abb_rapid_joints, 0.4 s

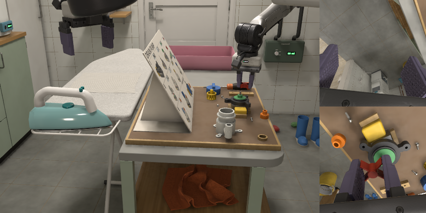R joints 62 33 -112 117 -129 71 -23, 325 -116 136, 0 0 -100, 89 47 0, 28. L joints -7 78 2 121 77 -93 30, 360 466 351, 0 0 -100, 0 -100 0, 94. Torso joints 599. Base. Camera -378 854 523, 72 -59 -38, -64 -77 -1
T_ROB_R: MoveAbsJ [62.4,33.5,-111.6,116.6,-129.1,70.8,-23.1], vmax, fine, tool0;
T_ROB_R: g_MoveTo 28.4;
T_ROB_L: MoveAbsJ [-6.5,77.8,2.3,120.9,77.4,-92.5,29.7], vmax, fine, tool0;
T_ROB_L: g_MoveTo 94.0;
Set_torso [599.1];
Set_base [0.0,0.0,0.0];

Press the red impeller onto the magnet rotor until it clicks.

T_ROB_R: MoveAbsJ [62.9,34.7,-111.3,111.6,-127.1,66.9,-29.2], vmax, fine, tool0;
T_ROB_R: g_MoveTo 0.2;
